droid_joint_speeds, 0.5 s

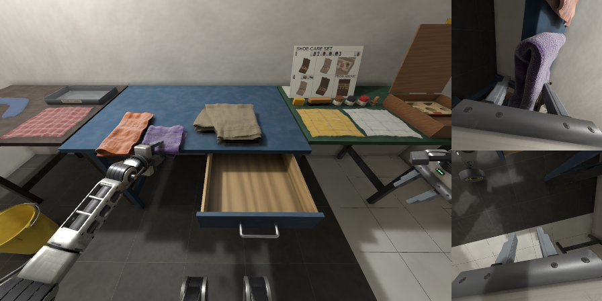R joints 93 97 -103 102 -93 76 -84, 338 -512 862, 9 0 -100, 100 0 9, 40. L joints 9 29 -13 93 -154 29 95, 579 280 786, 90 -16 -41, 41 -7 91, 64. Torso joints 369. Base. Head 0 45. Camera 121 0 1244, 71 0 -71, 0 -100 0

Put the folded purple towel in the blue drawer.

[0.00, 0.00, 0.00, 0.00, 0.00, 0.00, 0.00, 0.64, 0.01, 0.04, 0.04, 0.13, 0.01, 0.13, 0.04, 0.59, 0.001, 0.000, 0.000, 0.000, 0.00, 0.00]
